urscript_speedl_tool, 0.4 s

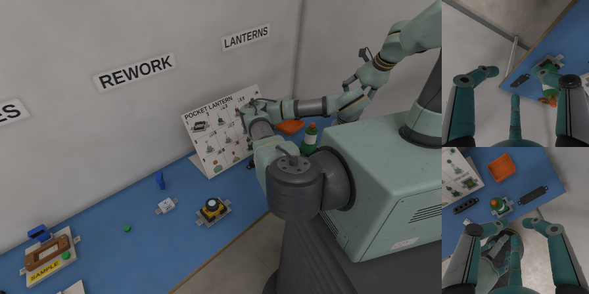R 440 403 733, -10 89 44, 92 25 -31, 29, tips 0 -22 147, 20 11 147, -20 11 146. L 397 546 642, 26 91 32, -95 30 -9, 64, tips 0 40 147, 35 -20 147, -35 -20 146. Base. Camera 717, -6 63 78, 100 10 0

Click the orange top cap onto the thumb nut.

halt
